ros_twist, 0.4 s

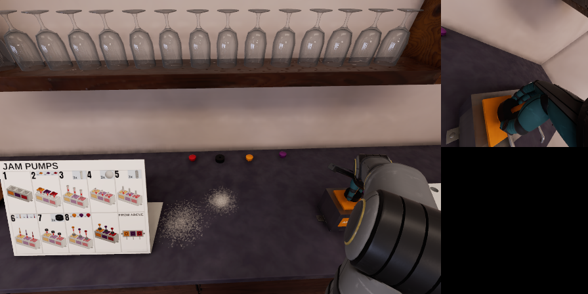R 421 -285 139, 0 2 -100, 59 -81 -1, 38, tips 11 14 104, 17 65 106, 3 65 105. Base. Camera 24 154 662, 78 -3 -63, -4 -100 0

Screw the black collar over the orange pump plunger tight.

twist: {linear: {x: -0.001, y: -0.005, z: 0.002}, angular: {x: -0.02, y: 0.00, z: -1.93}}
gripper: {position: 0.023}
thumb: {thumb_x: 0.005, thumb_y: 0.001, thumb_z: 0.000}
index: {index_x: 0.000, index_y: 0.000, index_z: 0.000}
middle: {middle_x: 0.000, middle_y: 0.000, middle_z: 0.000}
cmd_vel: {linear: {x: 0.000, y: 0.000}, angular: {z: 0.000}}
